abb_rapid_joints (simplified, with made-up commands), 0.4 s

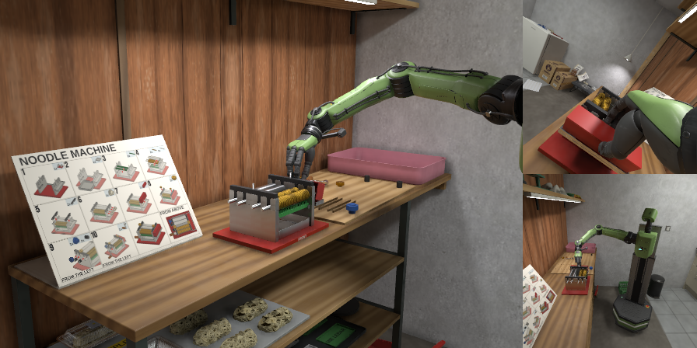R joints -32 101 77 43 85, 494 -488 136, 26 22 -94, 79 50 34, 32, tips 16 22 125, 23 70 125, 6 69 125, -10 43 56. Torso joints 627. Base. Camera 1156 803 469, -38 -90 -22, -92 39 0
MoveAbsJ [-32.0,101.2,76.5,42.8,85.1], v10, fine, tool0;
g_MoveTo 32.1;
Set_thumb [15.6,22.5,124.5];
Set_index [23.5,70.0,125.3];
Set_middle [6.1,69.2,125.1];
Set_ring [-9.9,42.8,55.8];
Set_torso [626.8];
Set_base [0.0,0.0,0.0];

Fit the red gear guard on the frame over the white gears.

MoveAbsJ [-32.1,101.3,76.5,42.9,85.1], v10, fine, tool0;
g_MoveTo 37.1;
Set_thumb [15.6,20.5,124.5];
Set_index [23.5,73.0,125.3];
Set_middle [6.1,72.2,125.1];
